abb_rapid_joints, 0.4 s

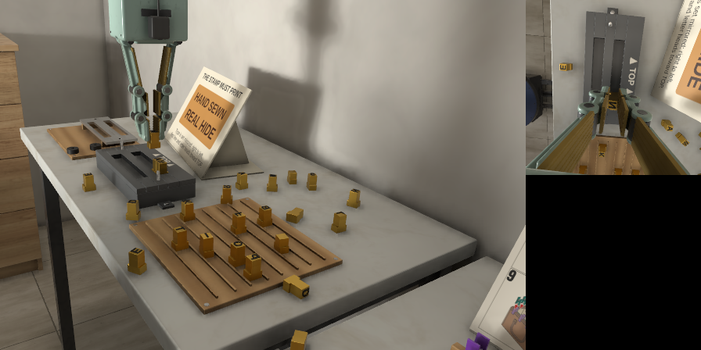R joints -23 45 96 0 39 -64, 785 322 114, -1 -1 -100, 100 -4 -1, 15. Torso joints 148. Camera 450 -512 369, 55 75 -36, 82 -57 6
MoveAbsJ [-23.1,45.5,95.9,-0.2,39.0,-64.2], vmax, fine, tool0;
g_MoveTo 15.0;
Set_torso [148.4];

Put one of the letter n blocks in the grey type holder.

MoveAbsJ [-23.4,47.8,96.1,0.8,35.9,-67.4], vmax, fine, tool0;
g_MoveTo 0.3;
